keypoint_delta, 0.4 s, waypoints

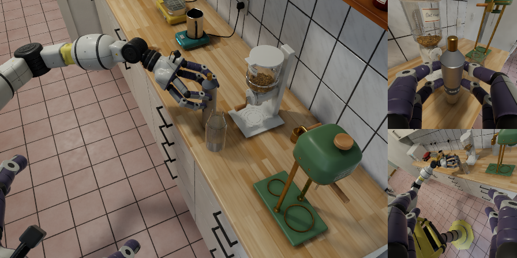R -220 513 222, 9 62 78, 78 44 -44, 202, tips 29 -117 235, 29 116 235, -29 116 235, -29 -116 235. L 49 925 932, 85 38 -35, -38 0 -92, 48, tips 29 36 234, 29 -38 234, -29 -38 234, -29 38 234. Camera 1116, -1 78 63, 100 1 0

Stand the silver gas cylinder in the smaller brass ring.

R498500498501499501501499501 L469423462507500513496500486t500479493i500533488m500532488r500469489
